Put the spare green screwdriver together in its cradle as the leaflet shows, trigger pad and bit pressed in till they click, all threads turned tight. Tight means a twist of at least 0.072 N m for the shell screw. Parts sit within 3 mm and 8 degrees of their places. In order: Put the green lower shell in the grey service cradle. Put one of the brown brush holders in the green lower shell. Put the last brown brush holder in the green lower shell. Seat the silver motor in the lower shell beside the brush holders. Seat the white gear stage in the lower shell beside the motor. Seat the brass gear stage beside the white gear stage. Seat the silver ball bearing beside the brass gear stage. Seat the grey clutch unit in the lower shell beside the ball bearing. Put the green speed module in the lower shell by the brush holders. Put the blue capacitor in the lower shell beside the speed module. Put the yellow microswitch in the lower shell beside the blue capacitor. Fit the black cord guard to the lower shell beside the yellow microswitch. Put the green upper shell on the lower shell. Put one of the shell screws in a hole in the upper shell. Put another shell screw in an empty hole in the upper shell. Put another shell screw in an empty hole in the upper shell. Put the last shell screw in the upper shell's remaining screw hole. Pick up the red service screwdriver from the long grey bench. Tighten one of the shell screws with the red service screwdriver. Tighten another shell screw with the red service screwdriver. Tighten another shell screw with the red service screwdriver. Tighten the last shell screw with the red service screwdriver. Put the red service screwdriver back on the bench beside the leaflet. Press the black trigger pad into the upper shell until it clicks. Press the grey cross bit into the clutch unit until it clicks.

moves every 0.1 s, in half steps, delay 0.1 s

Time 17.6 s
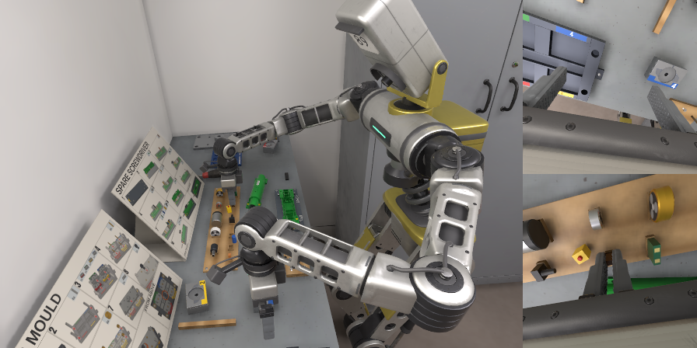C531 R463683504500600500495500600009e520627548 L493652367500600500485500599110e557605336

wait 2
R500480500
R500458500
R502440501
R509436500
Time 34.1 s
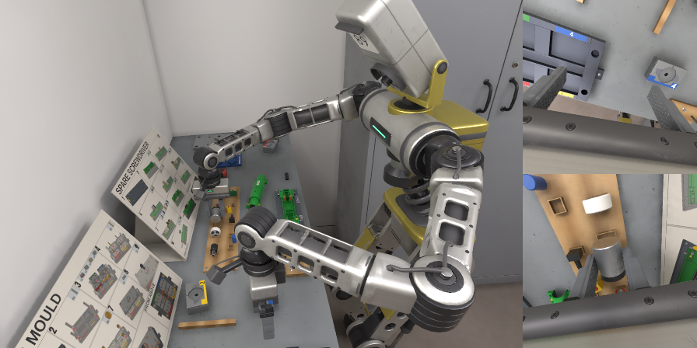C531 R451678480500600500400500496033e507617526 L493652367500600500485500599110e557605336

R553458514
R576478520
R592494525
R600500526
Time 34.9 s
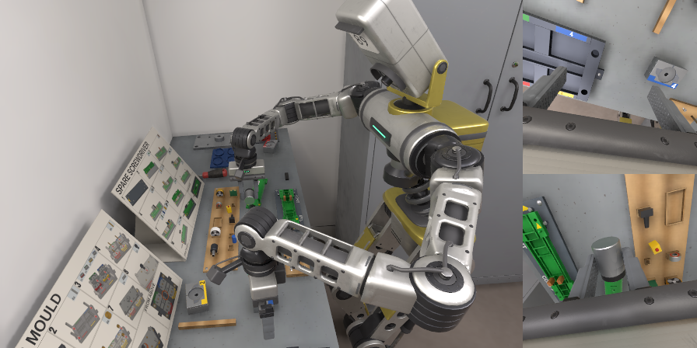C531 R482667489500600500400500496033e518617552 L493652367500600500485500599110e557605336

R600500526
R594504524
R584512522
R557528514
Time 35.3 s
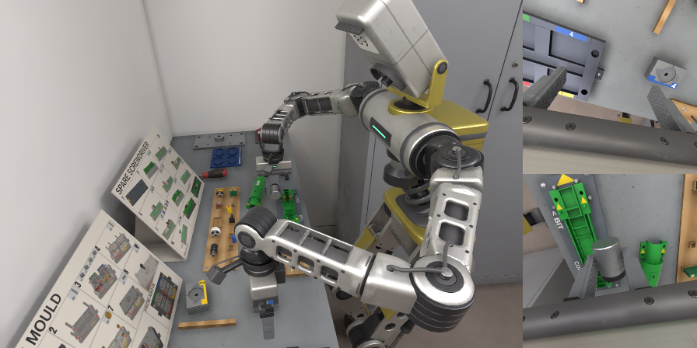C531 R503667494500600500400500496033e527617562 L493652367500600500485500599110e557605336

R529544508
R512550503
R504544502
R502524501
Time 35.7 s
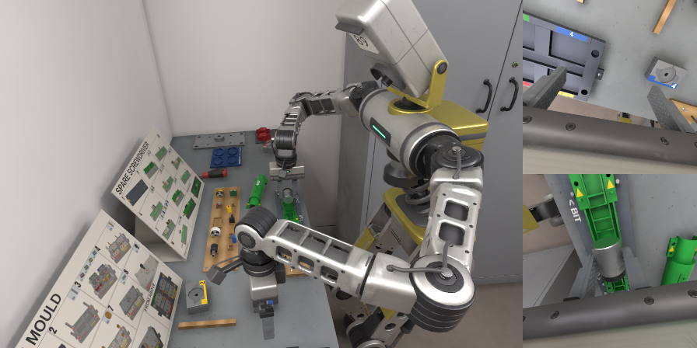C531 R512675496500600500400500496033e531619566 L493652367500600500485500599110e557605336

R500506500
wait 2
R500500500
R501502498
R501508498
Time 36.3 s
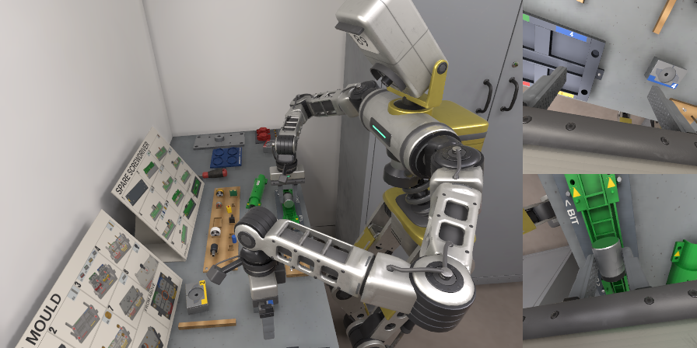C531 R512679497500600500400500496033e532620566 L493652367500600500485500599110e557605336

R500512500
R500512500
R500512500
hold
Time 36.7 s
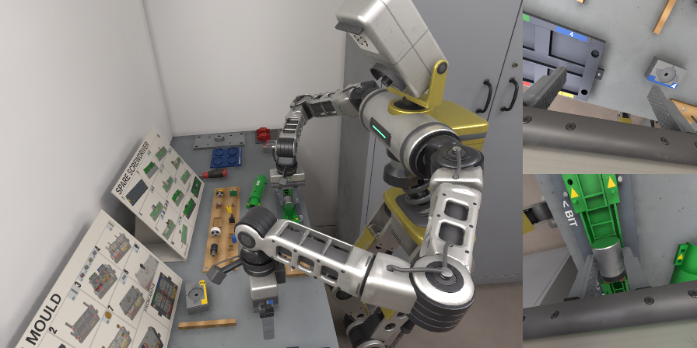C531 R512681496500600500400500496033e532621565 L493652367500600500485500599110e557605336

hold
hold
R500500500502502501510
hold
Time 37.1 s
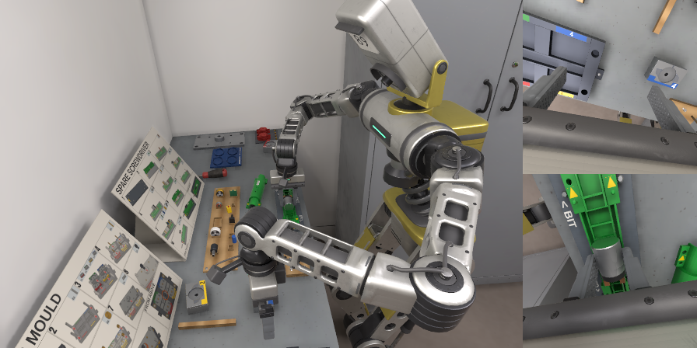C531 R512682497500600500400500496036e532621565 L493652367500600500485500599110e557605336

R501500498500500500500
hold
hold
hold
R502482501
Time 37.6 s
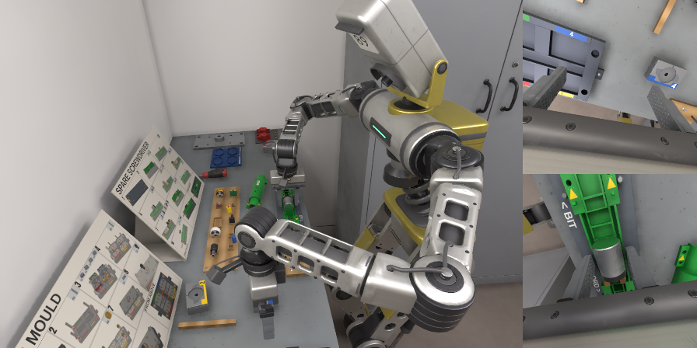C531 R512682496500600501400500496043e532622565 L493652367500600500485500599110e557605336

R500462500
R491448496
R478446490
R452462475
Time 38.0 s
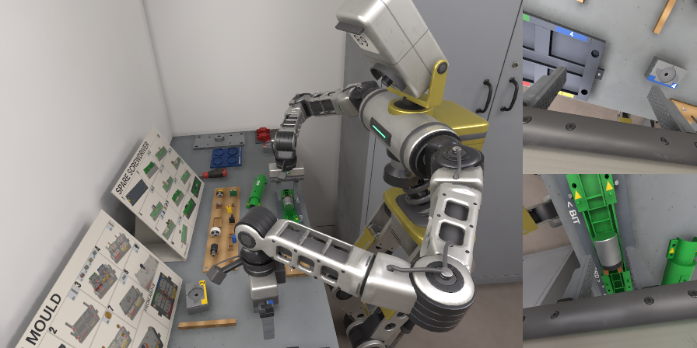C531 R511673496500600501400500496043e531619565 L493652367500600500485500599110e557605336

R425482461
R412496453e448500444
R410500452e450500439
R410500452
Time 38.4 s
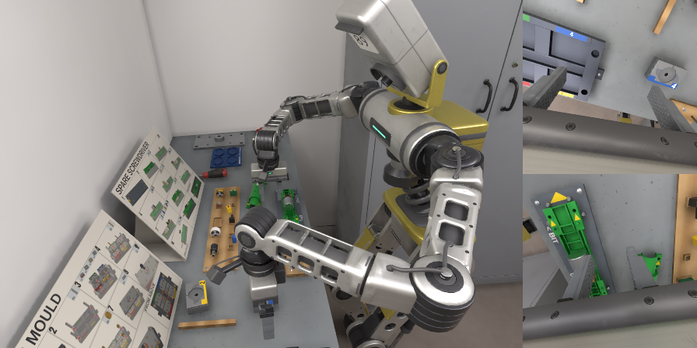C531 R495670487501600501400501496043e522619556 L493652367500600500485500599110e557605336

R410500452
R408500451499498502500
R408500451
R408500451
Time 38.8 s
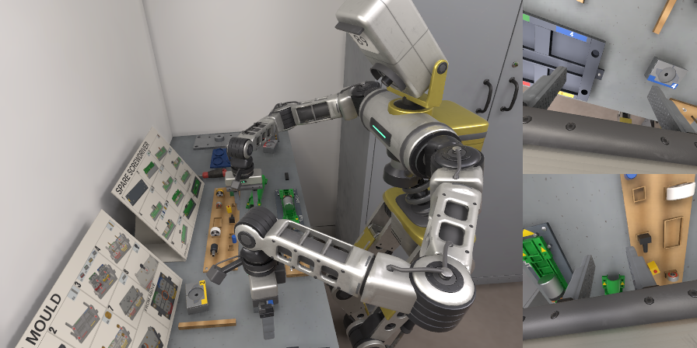C531 R476670477501600501400501496043e512619541 L493652367500600500485500599110e557605336

R410500452
R413502455499500502500
R422504459
R447516472
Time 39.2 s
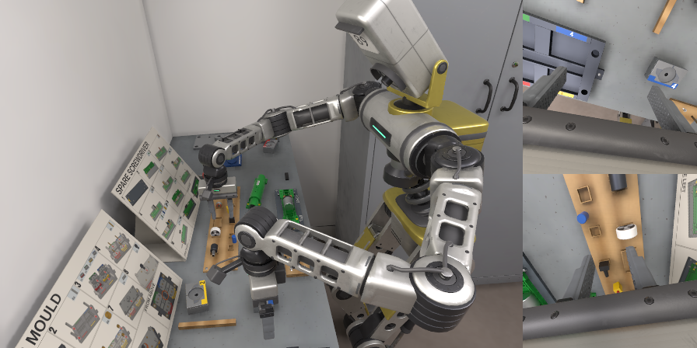C531 R457670467501600500400501495043e506617522 L493652367500600500485500599110e557605336

R474528489
R492524499
hold
hold
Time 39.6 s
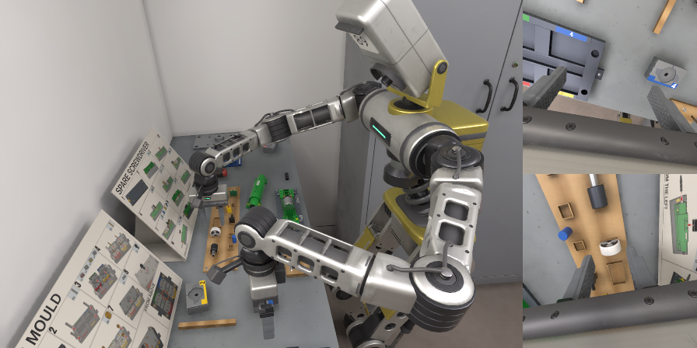C531 R452674464501600500400501495043e505616513 L493652367500600500485500599110e557605336

hold
R499512497
R498524495
R500532496500502500500
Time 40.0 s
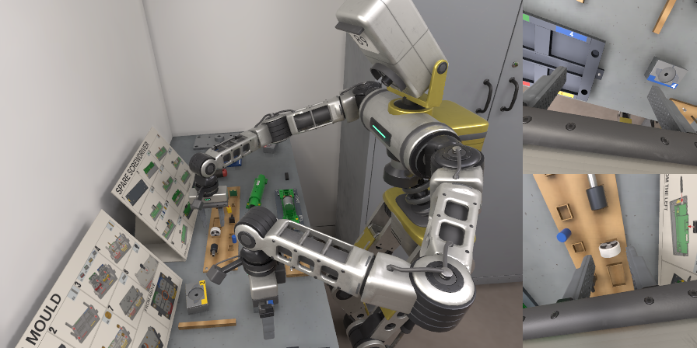C531 R452675464500600500400500495043e505617513 L493652367500600500485500599110e557605336

R502532496
R501528498
R500524500
R500516500
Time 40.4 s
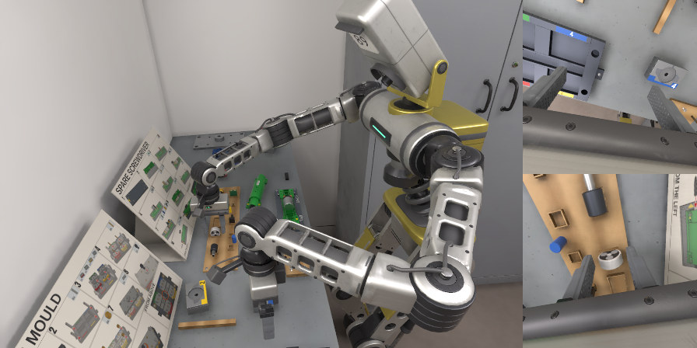C531 R452682463500600500400500496043e506620511 L493652367500600500485500599110e557605336

hold
hold
R500500500500500500484
hold
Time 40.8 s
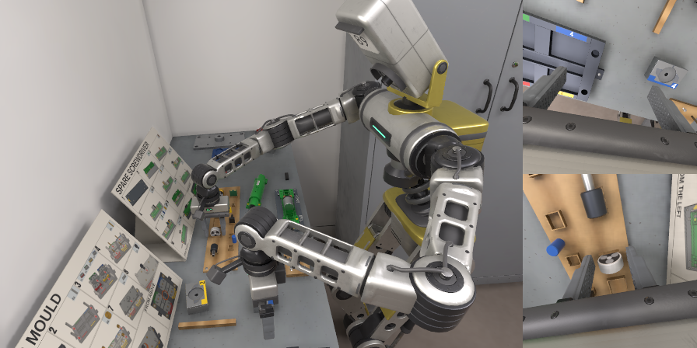C531 R452683463500600500400500496042e506620510 L493652367500600500485500599110e557605336

hold
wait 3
R499480502
R499460502
R500442500e492470514
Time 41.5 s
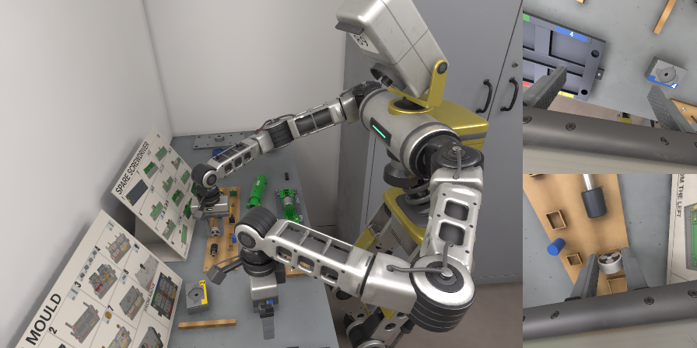C531 R452682464500600500400500496031e506620511 L493652367500600500485500599110e557605336

R506438501
R528446510
R554462521
R578480532
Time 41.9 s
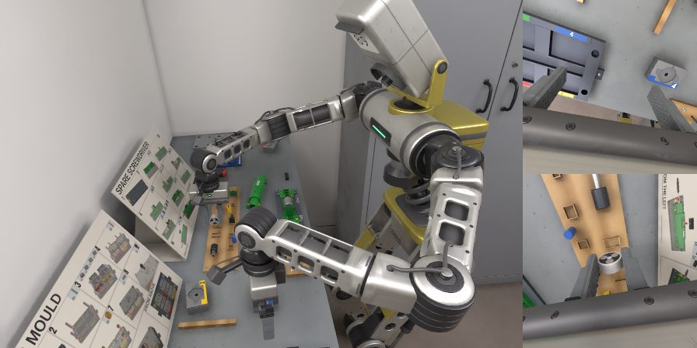C531 R453671464500600500400500496031e505615516 L493652367500600500485500599110e557605336

R591494536
R599502537
R599502537e530510576
R599502539e530504570
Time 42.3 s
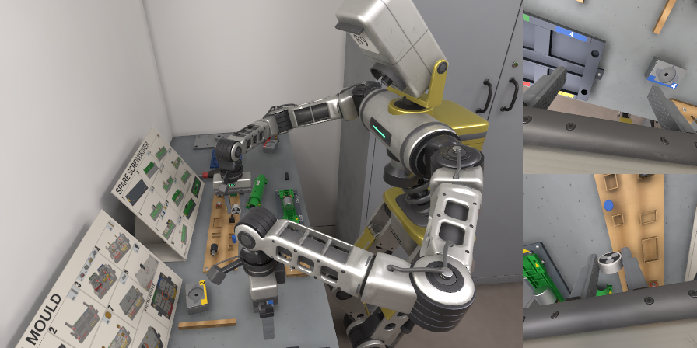C531 R472667471499600500400499496031e509619534 L493652367500600500485500599110e557605336

R599502539
R599502537
R599502537
R593504536
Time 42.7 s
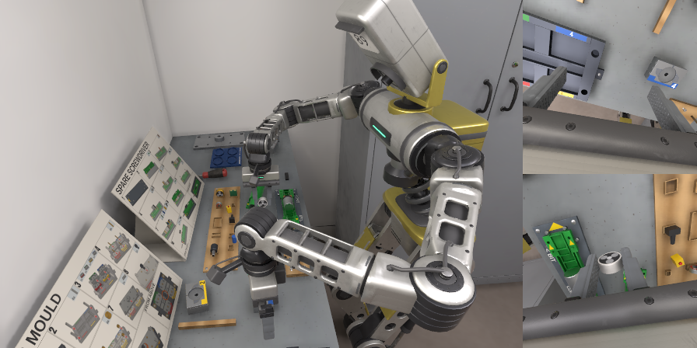C531 R493667480499600500400499496031e516620548 L493652367500600500485500599110e557604336

R584508532
R560526522
R534544513
R514550504
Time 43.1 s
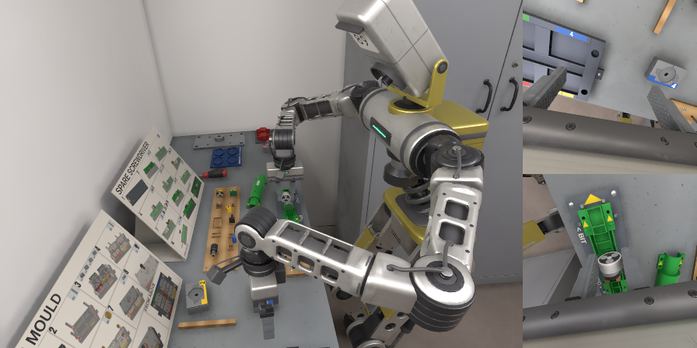C531 R510669486500600500400500496031e523621557 L493652367500600500485500599110e557604336

R504544502
R500526500
R500510500
hold
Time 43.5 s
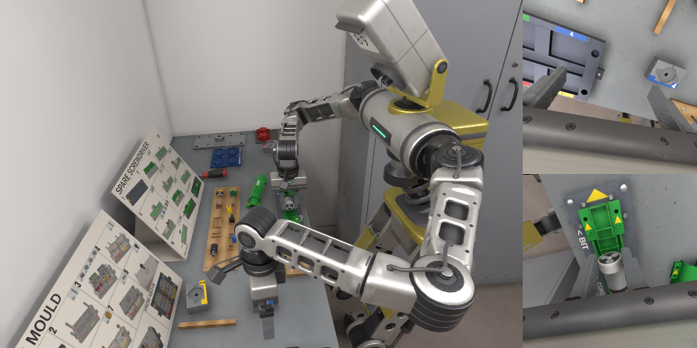C531 R512678487500600500400500496031e526624558 L493652367500600500485500599110e557604336

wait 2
R501502498
R501508498
R500512500
R500514500
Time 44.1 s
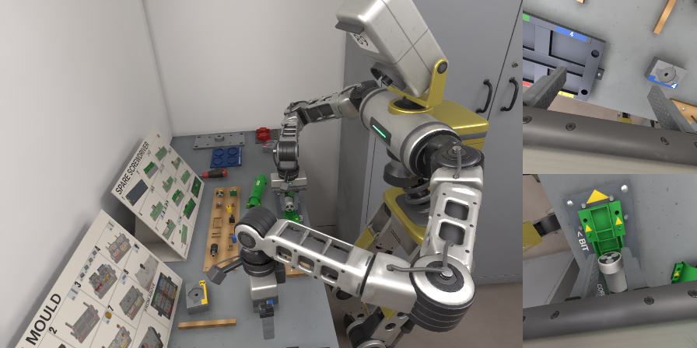C531 R512679487500600500400500496031e526625557 L493652367500600500485500599110e557604336

R500514500
hold
R500502500
hold
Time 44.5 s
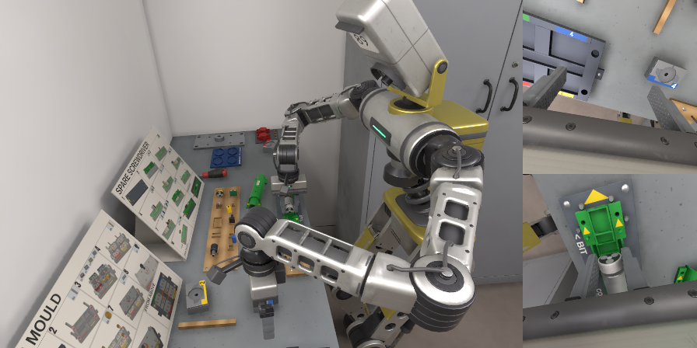C531 R512682487500600500400500496031e526626557 L493652367500600500485500599110e557604336

hold
R500500500500500500510
hold
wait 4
R500482500
